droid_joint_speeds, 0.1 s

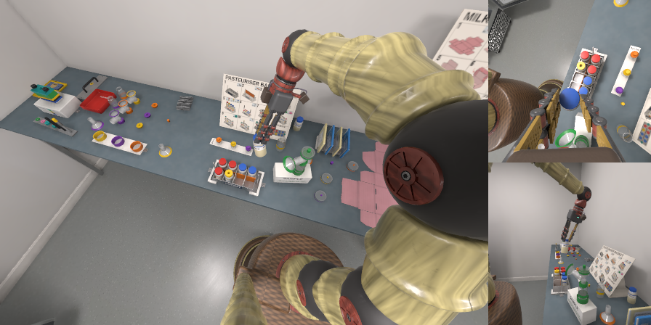R joints -25 0 24 89 18 79 -94, 428 277 376, -31 19 -93, 89 41 -21, 35. Torso joints 283. Base. Camera 38 214 895, 45 14 -88, 30 -95 0

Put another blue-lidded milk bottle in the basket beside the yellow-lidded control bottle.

[-0.13, -0.03, 0.20, 0.17, 0.21, -0.31, -0.81, 0.77, 0.000, 0.000, 0.000, 0.00]
